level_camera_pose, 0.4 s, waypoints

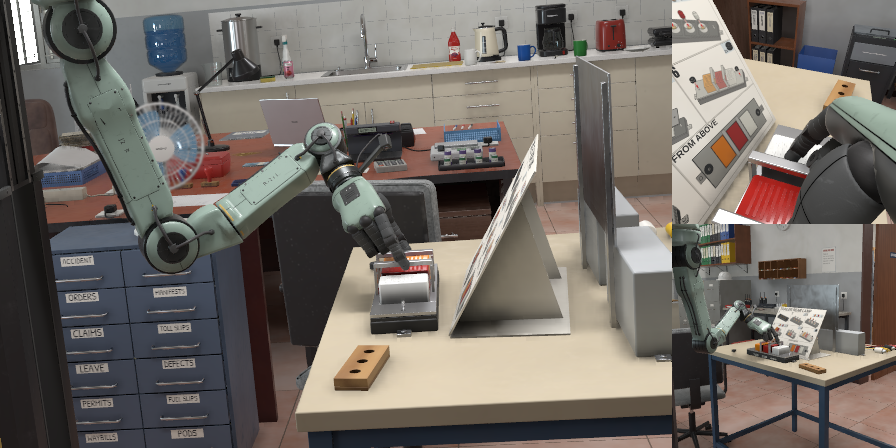R 79 461 1944, 51 86 -5, -10 0 -100, 56, tips 19 5 149, 20 107 150, 8 54 76, -13 52 68. Base. Camera 557, -2 20 98, 100 9 0
R520615736551586495490500400056t500500500i500500500m500500500r500500500 B500500500

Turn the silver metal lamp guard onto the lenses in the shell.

R520614736551586495490500400066t500492500i500508500m500499503r500499503
